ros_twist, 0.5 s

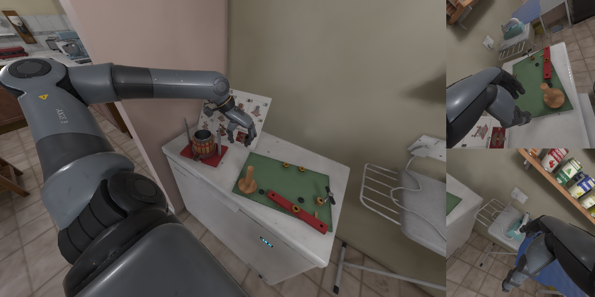R 467 -414 364, 0 0 -100, 100 0 0, 96, tips 17 -13 122, 29 106 123, 6 107 125, -18 107 121. L 475 295 225, -2 2 -100, -56 83 3, 38, tips 16 -20 124, 26 -74 125, 6 -74 124, -15 -74 121. Base. Head 42 43. Camera 112 55 592, 54 48 -69, 67 -75 0

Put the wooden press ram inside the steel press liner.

right_twist: {linear: {x: 0.000, y: 0.000, z: 0.000}, angular: {x: 0.00, y: 0.00, z: 0.00}}
right_gripper: {position: 0.096}
right_thumb: {thumb_x: 0.000, thumb_y: 0.000, thumb_z: 0.000}
right_index: {index_x: 0.000, index_y: 0.000, index_z: 0.000}
right_middle: {middle_x: 0.000, middle_y: 0.000, middle_z: 0.000}
right_ring: {ring_x: 0.000, ring_y: 0.000, ring_z: 0.000}
left_twist: {linear: {x: -0.033, y: -0.126, z: -0.056}, angular: {x: -0.06, y: -0.03, z: -0.51}}
left_gripper: {position: 0.039}
left_thumb: {thumb_x: 0.000, thumb_y: 0.000, thumb_z: 0.000}
left_index: {index_x: 0.000, index_y: 0.000, index_z: 0.000}
left_middle: {middle_x: 0.000, middle_y: 0.000, middle_z: 0.000}
left_ring: {ring_x: 0.000, ring_y: 0.000, ring_z: 0.000}
cmd_vel: {linear: {x: 0.000, y: 0.000}, angular: {z: 0.000}}
head: {pan: 0.00, tilt: 0.00}
